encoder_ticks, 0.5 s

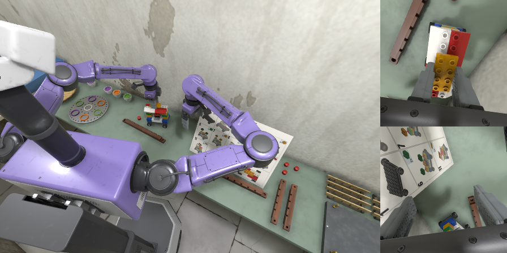R joints 117 70 71 122 -42 -111 26, 419 -269 231, 0 0 -100, -87 49 0, 94. L joints 110 0 57 66 -32 -84 -9, 553 -27 158, 0 0 -100, 100 3 0, 31. Torso joints 761. Base. Camera -124 -362 896, 60 12 -79, 19 -98 0
3384,2848,2860,3439,1567,782,2345,94,3305,2044,2692,2804,1685,1095,1942,31,761,0,0,2048

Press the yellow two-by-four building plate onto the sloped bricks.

3384,2848,2860,3439,1567,783,2345,94,3303,2046,2685,2819,1664,1123,1942,0,761,0,0,2048
